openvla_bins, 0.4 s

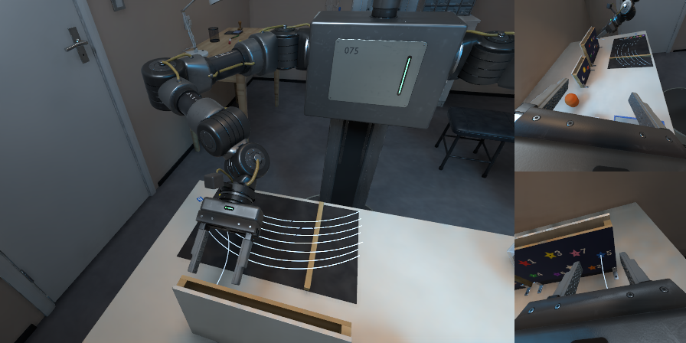R -72 171 463, -24 89 -38, -96 -15 25, 69. L 517 78 349, -90 35 27, 20 -22 95, 110. Base. Camera 529, -4 -78 -62

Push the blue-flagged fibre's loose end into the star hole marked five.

140 74 137 128 128 128 162 128 128 128 128 128 128 255 128 128 128
